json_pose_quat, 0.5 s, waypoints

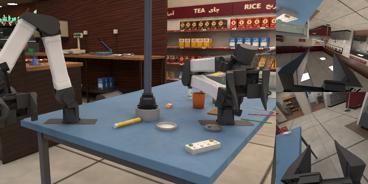R 308 -368 120, 73 62 -28, 64 -77 -3, 75. L 271 311 113, 95 -12 -29, 15 98 10, 75. Camera 1051 5 305, -98 -4 -18, -4 100 0
{"right": {"position": [0.308, -0.368, 0.120], "rotation": [0.218, -0.755, -0.263, -0.559], "gripper": 0.075}, "left": {"position": [0.271, 0.311, 0.113], "rotation": [0.598, 0.090, 0.797, -0.005], "gripper": 0.075}}

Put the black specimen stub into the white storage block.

{"left": {"position": [0.302, 0.265, 0.105], "rotation": [0.478, 0.057, 0.870, -0.105], "gripper": 0.026}}
